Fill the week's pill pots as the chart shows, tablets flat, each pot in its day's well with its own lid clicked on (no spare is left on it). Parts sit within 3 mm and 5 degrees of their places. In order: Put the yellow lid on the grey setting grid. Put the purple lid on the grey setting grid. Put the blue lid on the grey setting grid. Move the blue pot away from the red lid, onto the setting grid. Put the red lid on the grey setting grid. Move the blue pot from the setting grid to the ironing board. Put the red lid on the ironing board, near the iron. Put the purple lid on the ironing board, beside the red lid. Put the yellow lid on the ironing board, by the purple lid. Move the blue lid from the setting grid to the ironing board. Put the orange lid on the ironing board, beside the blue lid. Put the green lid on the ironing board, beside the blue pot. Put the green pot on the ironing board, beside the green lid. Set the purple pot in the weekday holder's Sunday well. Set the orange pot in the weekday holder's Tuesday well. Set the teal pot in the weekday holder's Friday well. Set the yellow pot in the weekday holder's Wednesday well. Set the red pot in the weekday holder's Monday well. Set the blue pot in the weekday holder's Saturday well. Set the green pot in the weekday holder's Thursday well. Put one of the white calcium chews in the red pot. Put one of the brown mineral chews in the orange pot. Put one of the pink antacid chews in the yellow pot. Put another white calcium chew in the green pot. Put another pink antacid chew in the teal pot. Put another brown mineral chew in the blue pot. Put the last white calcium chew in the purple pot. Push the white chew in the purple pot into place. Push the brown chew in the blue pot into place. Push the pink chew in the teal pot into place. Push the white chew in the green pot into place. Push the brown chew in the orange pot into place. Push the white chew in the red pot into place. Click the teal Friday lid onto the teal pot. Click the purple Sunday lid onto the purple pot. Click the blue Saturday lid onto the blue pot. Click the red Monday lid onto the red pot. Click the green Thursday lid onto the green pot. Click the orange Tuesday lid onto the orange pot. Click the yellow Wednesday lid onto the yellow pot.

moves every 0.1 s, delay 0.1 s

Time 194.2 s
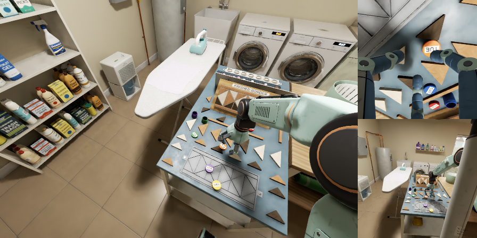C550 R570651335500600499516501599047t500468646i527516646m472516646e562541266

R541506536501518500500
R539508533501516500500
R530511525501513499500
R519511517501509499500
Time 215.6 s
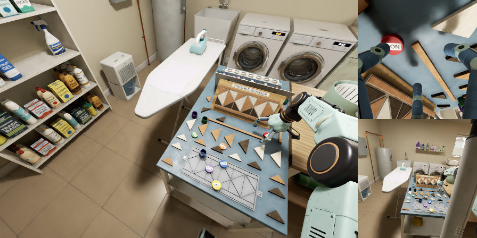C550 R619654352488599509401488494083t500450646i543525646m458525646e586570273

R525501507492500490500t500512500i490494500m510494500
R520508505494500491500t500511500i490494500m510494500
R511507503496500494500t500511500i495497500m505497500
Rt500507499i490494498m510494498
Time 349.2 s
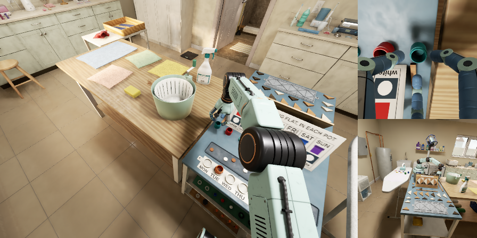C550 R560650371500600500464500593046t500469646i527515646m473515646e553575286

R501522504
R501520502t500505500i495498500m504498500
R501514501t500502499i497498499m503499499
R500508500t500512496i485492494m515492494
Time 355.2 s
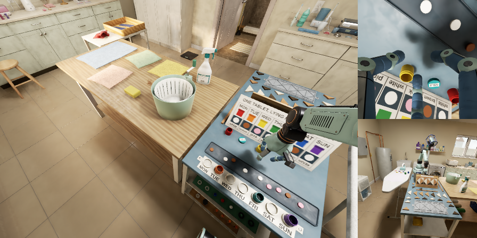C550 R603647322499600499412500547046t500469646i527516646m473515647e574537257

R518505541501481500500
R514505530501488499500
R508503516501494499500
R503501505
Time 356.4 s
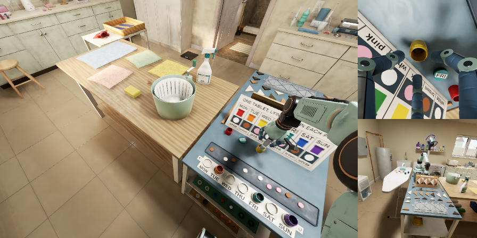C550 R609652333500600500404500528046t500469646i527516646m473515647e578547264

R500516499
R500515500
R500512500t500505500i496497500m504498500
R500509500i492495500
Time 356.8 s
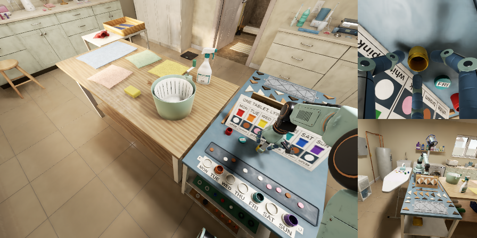C550 R609658333500600500404500528044t500470646i526516646m474515647e578550266

R500506500t500505500i496498500m504497500
Rt500505500i496498500m504497500
Rt500505500i497498500m504497500
R500500500t500505498i493495497m507496497
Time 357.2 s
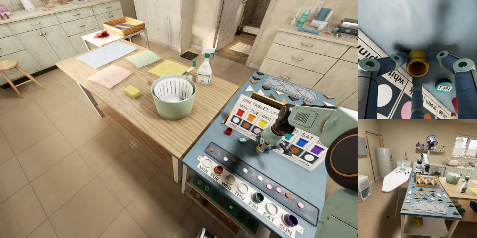C550 R609660333500600500404500528033t500476647i521513647m478512647e579551267

Rt500515493i479488489m520489489
Rt500524487i470482480m530483480
Rt500522489i472484482m527485483
R500498500t500521489i473485483
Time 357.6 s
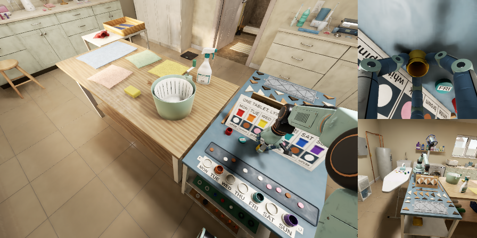C550 R609660333500600500404500528028t500478646i519511646m480511645e579551267

R499490500
R497482498500502500500m526485484
R487478490500507500500
R476480481500513500500i473484482m527485483
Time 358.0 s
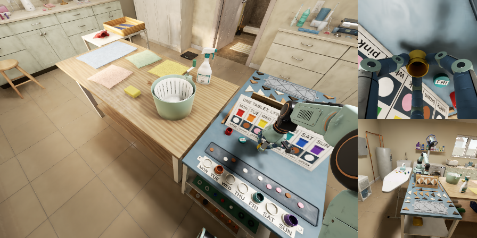C550 R607653331500600500406500533028t500478645i519512646m480511646e576545263

R467483473499518500500
R461487469499522500500
R459492468500523501500
R457494467500523501500
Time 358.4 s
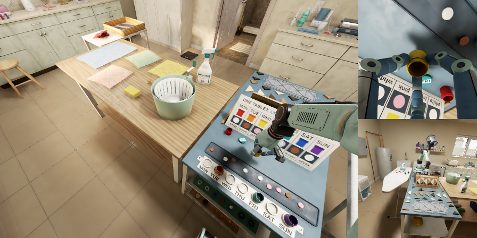C550 R591647318500600501420500560028t500478645i519511646m480511645e568532253

R456497466499524500500t500522489i472483482
R457499466499524500500
R458502467499523501500
R461504469499521501500
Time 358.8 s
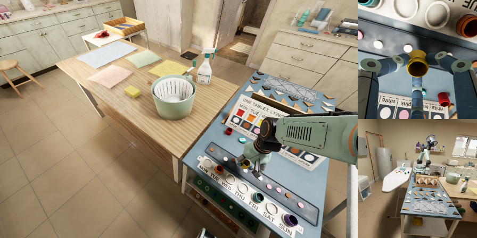C550 R572647303501600500447500585028t500478645i519511646m480511645e560522244

R469507476499517501500
R480509484500512501500
R490506492500506501500
hold
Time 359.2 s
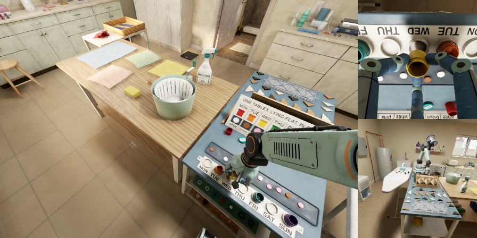C550 R562650296500600500464500593028t500478645i519511646m480511645e557520241

hold
R500500500
R500502500
R500508500
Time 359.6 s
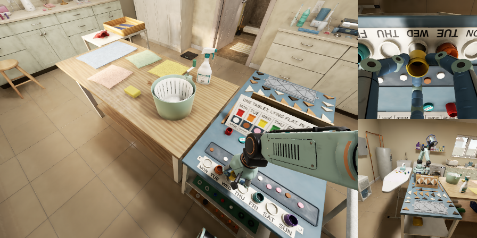C550 R562650296500600500464500593028t500478645i519511646m480511645e558520241

R499514500
R499516500
R500514500
R500510500
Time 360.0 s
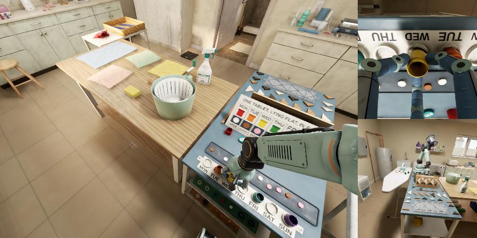C550 R561657295500600500464500593028t500478645i519511646m480511645e558523246

R500506500t500516493i479487488m521488489
R500504500t500506498i492495497m508496497
Rt500499500i501500500m499500500
Rt500497500i502502500m498502500
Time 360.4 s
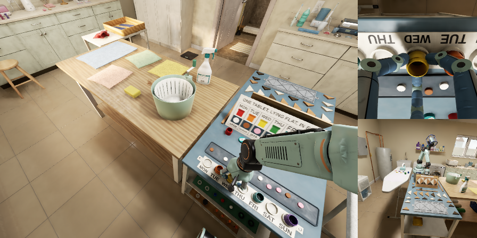C550 R561659296500600500464500593031t500477646i520512646m479512646e558524247

R500499500t500496500i504502500m496502500
Rt500494500i506503500m495503500
hold
hold
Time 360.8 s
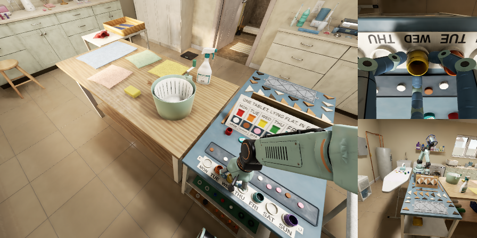C550 R561658296500600500464500593043t500471646i526515646m474514646e558524247

hold
hold
R500491500
R501482502t500499500m499501500
R506481509
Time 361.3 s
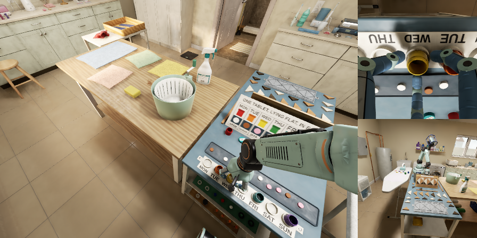C550 R561656296500600500464500593045t500470646i527516646m473515646e558522244

R512484521
R516487538
R516489551
R513493557
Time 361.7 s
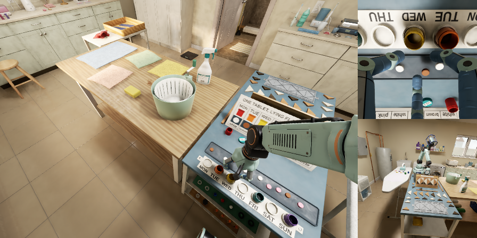C550 R567649308499600500464500593046t500469646i527515646m472516646e560526249

R511496560
R509498560
R508500560
R506502559
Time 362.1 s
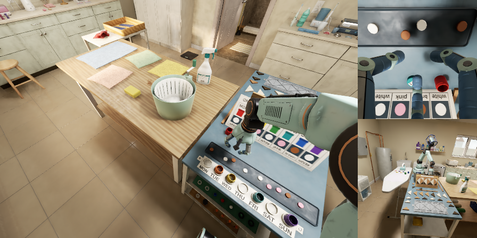C550 R571647334499600499464500593046t500469646i527515646m472516646e561540265

R505504557
R505506546
R504506532
R502504517
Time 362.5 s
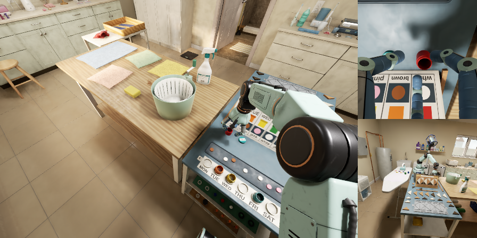C550 R574648356499600499464501593046t500469646i527515646m472516646e561558277

hold
hold
hold
R500509502
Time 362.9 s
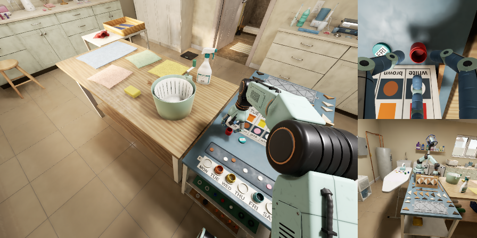C550 R574649359500600500464500593046t500469646i527515646m472516646e561559278

R501519504
R501521504
R500518502t500505500i495497500m504498500
R500514500t500502500i497498499m503499499
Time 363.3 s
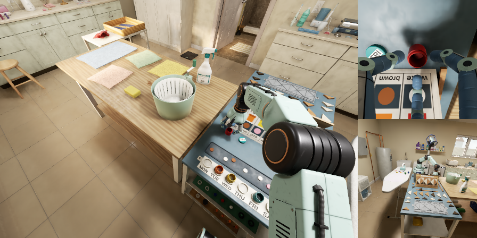C550 R574656360500600500464500593046t500469646i527515646m473516646e561564280

R500510499t500511496i485492494m515492494
Rt500504501i496498501m503498501
R500501500
Rt500506498i492495497m508495497
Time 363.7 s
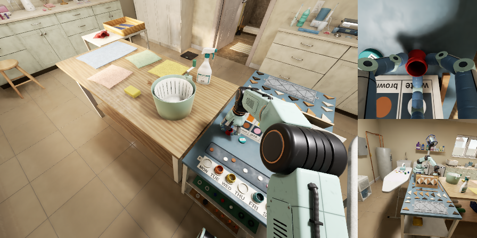C550 R574659360500600500464500593033t500475646i520512646m479513646e562565281

Rt500517491i477486485m524486486
Rt500524486i469482477m531482479
hold
R500498500t500524487m530484480
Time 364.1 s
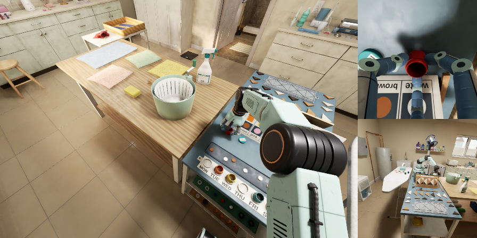C550 R574660360500600500464500593028t500477645i518510645m480511645e562565281

R500490500
R498481497t500523487
R488477485
R478478472
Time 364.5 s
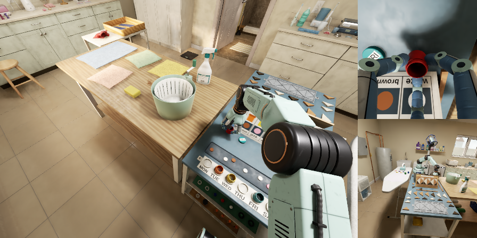C550 R573654359500600500464499593028t500478644i518511645m480512645e561559278

R468482460
R463488453
R461492450499500500500
R460496449
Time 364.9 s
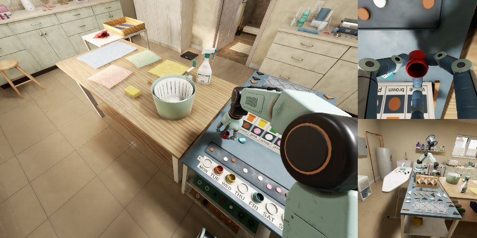C550 R559648341500600501464499593028t500478644i518511645m480512645e555538264

R460500450
R462503452i470482478
R470507461
R480509474
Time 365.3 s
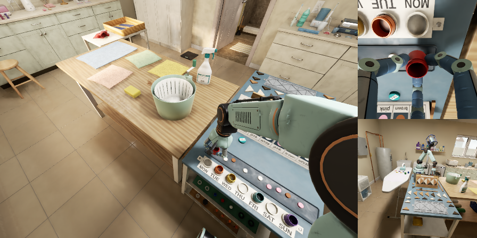C550 R542648319500600501464499593028t500478644i518511645m480512645e549528254

R490507487
hold
hold
hold
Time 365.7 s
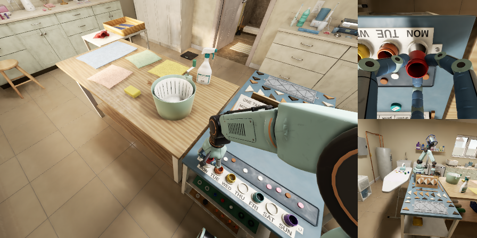C550 R538650314500600500464500593028t500478644i518511645m480512645e548527253

R499507500
R499515499
R499517500
R499514500
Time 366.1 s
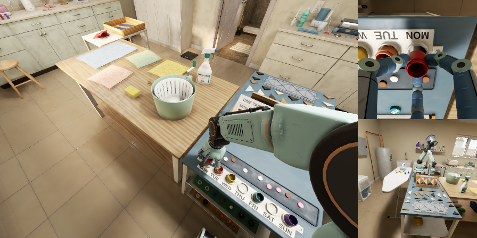C550 R538654314500600500464500593028t500478644i518511645m480512645e548529256

R500511500
R500507500t500517491i476486484m523487487
R500503500t500506498i491495496m508495497
Rt500499500i501500500m499500500
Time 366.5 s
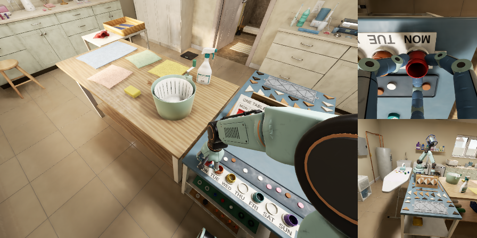C550 R538659314500600500464500593028t500477644i518511645m480512645e548531258

Rt500497500i503502500m498502500
Rt500496500i504502500m497503500
Rt500493501i507504501m495504500
Ri507504501
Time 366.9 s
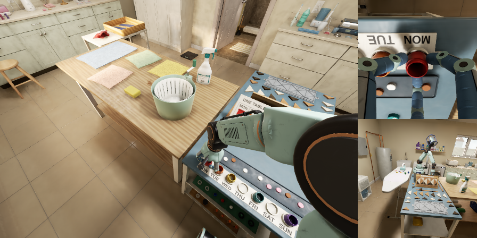C550 R538659314500600500464500593037t500473645i522513645m477514646e548531258

Rm496502501
Rt500498501
Ri501500501
hold
hold
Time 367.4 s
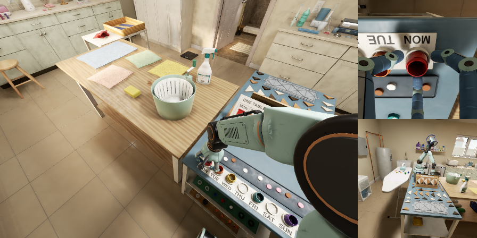C550 R538659314500600500464500593049t500467647i528516647m472517646e548531258

hold
R500490500
R502480499t500501500i498499500m501499500
R513477495i499500500
R527478491
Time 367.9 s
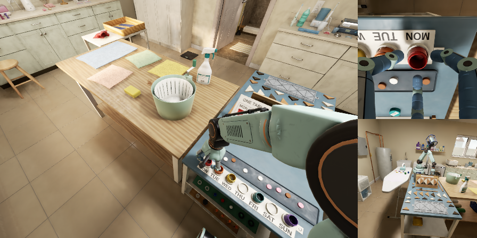C550 R540652313500600500464500593047t500468646i527516647m473516646e549527253

R541477488
R552475484
R556477481
R558480481
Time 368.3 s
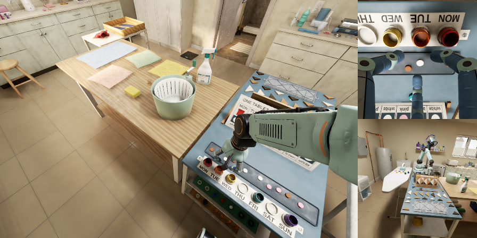C550 R561641307499600501464499593047t500468646i527516647m473516646e557521242

R559482481
R559483481
R559485481
R559486480
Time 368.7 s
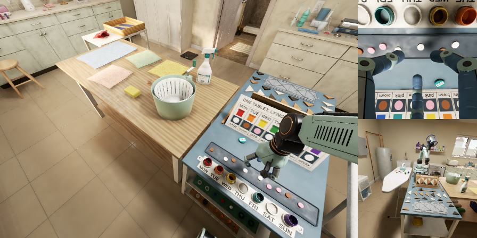C550 R587634298499600501464499593047t500468646i527516647m473516646e563518234

R561487480
R559488481
R560489481
R560490480
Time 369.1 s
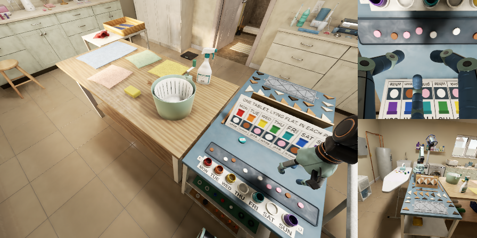C550 R614628289499600500464499593046t500468646i527516647m473516646e570518231

R560491480
R562492479
R561494479
R561495480500501499500
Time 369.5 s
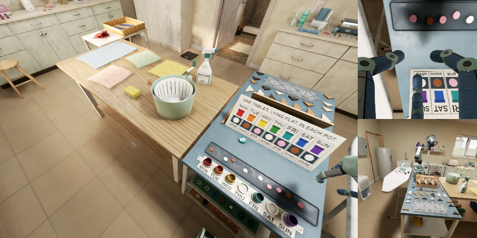C550 R640624280499600500464500593046t500468646i527516647m473516646e580523232

R560497480
R559499479
R547502484
R533504489
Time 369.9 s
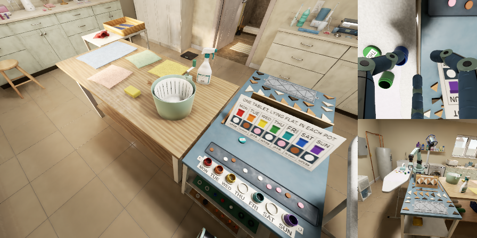C550 R664623271499600500464499593046t500468646i527516647m473516646e594531232

R518503494
hold
hold
hold
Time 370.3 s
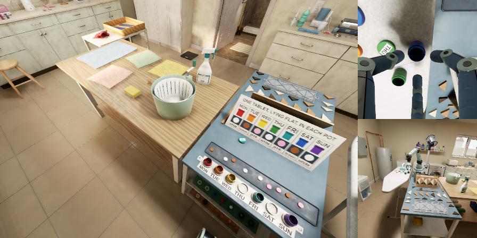C550 R669624270500600500464500593046t500468646i527516647m473516646e597533232

hold
R501509499
R501517499
R501520499
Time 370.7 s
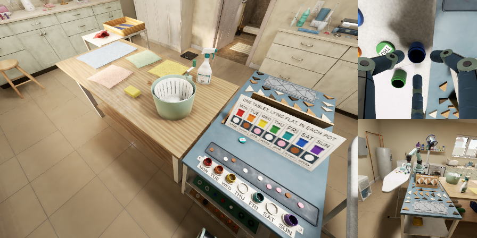C550 R670628269500600500464500593046t500468646i527516647m473516646e598534232

R500518500t500506500i496497500m505497500
R500513500t500510500m508495500
R500508500t500505500i495497500m504498500
Rt500505500i495497500m504497500
